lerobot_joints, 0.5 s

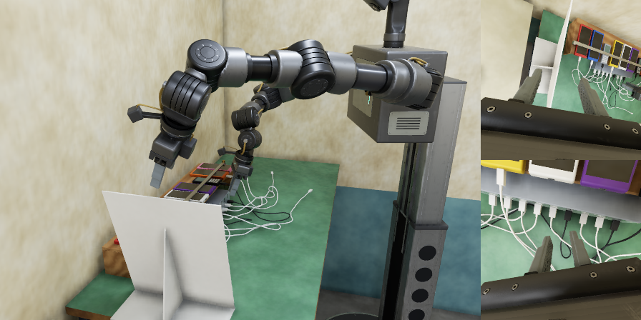R joints 72 9 -94 80 -71 -33 149, 573 -49 132, 32 4 -95, 13 -99 1, 29. L joints 106 32 -142 21 -53 68 91, 711 517 423, 33 -36 -87, -27 -92 28, 60. Torso joints 922. Base. Camera 543 1330 732, 0 -94 -33, -100 0 0
{"right_j1.pos": 71.9, "right_j2.pos": 8.8, "right_j3.pos": -93.5, "right_j4.pos": 80.5, "right_j5.pos": -70.9, "right_j6.pos": -33.2, "right_j7.pos": 149.0, "right_grip.pos": 26, "left_j1.pos": 105.7, "left_j2.pos": 31.9, "left_j3.pos": -141.8, "left_j4.pos": 20.9, "left_j5.pos": -52.5, "left_j6.pos": 68.0, "left_j7.pos": 91.1, "left_grip.pos": 54, "t1.pos": 921.7, "forward.pos": 0.0, "left.pos": 0.0, "turn_left.pos": 0.0}

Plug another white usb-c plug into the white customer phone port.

{"right_j1.pos": 71.3, "right_j2.pos": 29.6, "right_j3.pos": -101.2, "right_j4.pos": 101.4, "right_j5.pos": -53.5, "right_j6.pos": -21.7, "right_j7.pos": 92.2, "right_grip.pos": 24, "left_j1.pos": 105.9, "left_j2.pos": 31.8, "left_j3.pos": -141.7, "left_j4.pos": 21.0, "left_j5.pos": -52.9, "left_j6.pos": 67.8, "left_j7.pos": 90.9, "left_grip.pos": 54, "t1.pos": 921.1, "forward.pos": 0.0, "left.pos": 0.0, "turn_left.pos": 0.0}
